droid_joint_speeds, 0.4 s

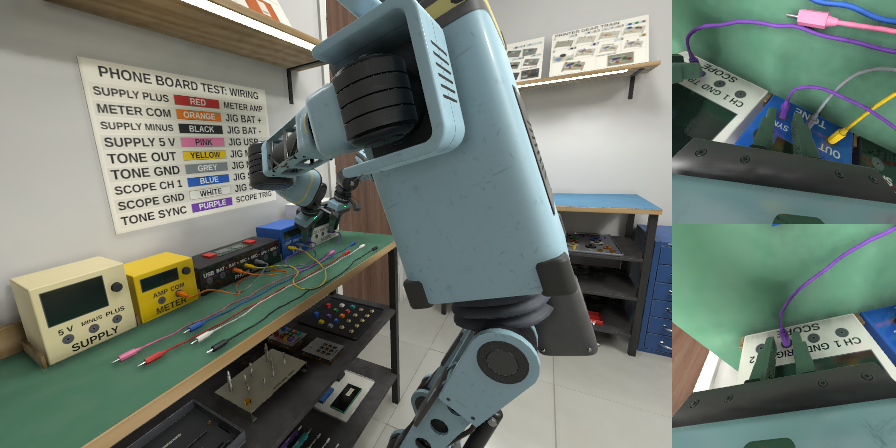R joints 111 57 -122 99 -115 46 -125, 542 -360 857, 39 0 -92, -1 100 0, 23. L joints 95 -13 -104 60 58 -52 91, 542 -191 862, 43 -30 -85, 0 95 -33, 23. Torso joints 468. Base. Camera -157 659 1143, 54 -81 -22, -84 -54 -6

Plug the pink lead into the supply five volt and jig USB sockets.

[0.12, 0.01, 0.04, 0.30, -0.16, 0.35, 0.63, 0.79, 0.18, 0.50, -0.02, 0.87, -0.22, -0.47, 0.75, 0.79, 0.000, -0.001, 0.000, -0.001]
